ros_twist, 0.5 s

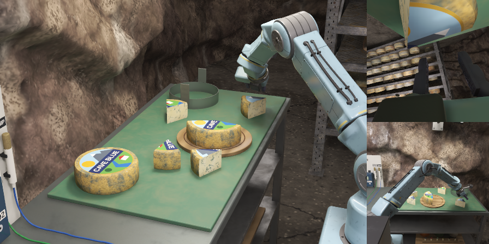R 476 -603 97, -1 -68 -73, 99 -8 7, 43. Camera 100 1099 733, 33 -85 -40, -93 -36 -1

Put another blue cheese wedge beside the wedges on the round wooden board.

twist: {linear: {x: 0.027, y: 0.055, z: 0.000}, angular: {x: 0.50, y: -0.68, z: -0.98}}
gripper: {position: 0.072}
